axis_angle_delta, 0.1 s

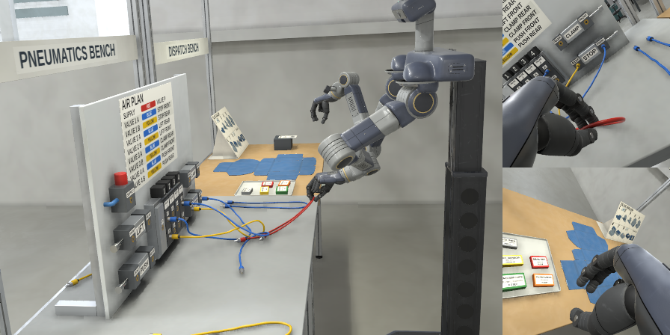R 413 -459 1151, 16 -13 -98, 77 -60 21, 27, tips 15 26 124, 24 68 126, 6 68 125, -10 40 66, -21 39 59. L 417 15 934, 46 -3 -89, -89 0 -46, 1, tips 15 -42 124, 24 -57 126, 6 -60 125, -10 -41 61, -21 -40 56. Base. Camera 324 2021 1557, 16 -96 -24, -99 -15 -5

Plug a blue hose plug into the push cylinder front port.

right position: 0.0 0.0 0.0
left position: 0.9 0.6 4.0; rotation: -0.44 0.75 0.49 4.2; gripper: 0.0; thumb: 0.2 -1.5 -0.6; index: -0.1 0.7 -0.3; middle: 0.0 0.6 -0.2; ring: 0.0 0.0 -0.1; little: 0.0 0.0 -0.1
base: 0.0 0.0 0.0
